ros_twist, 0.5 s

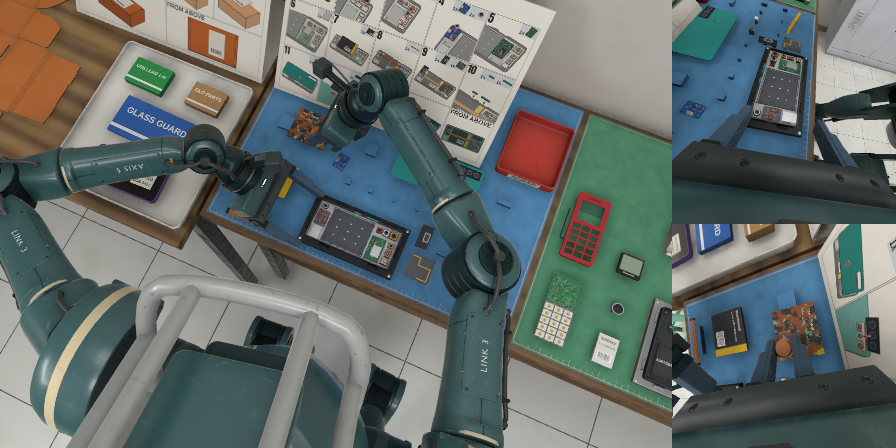R 522 157 35, -13 51 -85, 99 0 -15, 20. L 367 110 45, -1 -77 -64, -100 1 1, 86. Base. Camera 128 -62 949, 26 12 -96, 40 -92 -1

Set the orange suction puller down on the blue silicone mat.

right_twist: {linear: {x: 0.004, y: -0.001, z: 0.000}, angular: {x: 0.00, y: 0.24, z: 0.01}}
right_gripper: {position: 0.000}
left_twist: {linear: {x: 0.000, y: 0.000, z: 0.000}, angular: {x: 0.00, y: 0.00, z: 0.00}}
left_gripper: {position: 0.086}
cmd_vel: {linear: {x: 0.000, y: 0.000}, angular: {z: 0.000}}
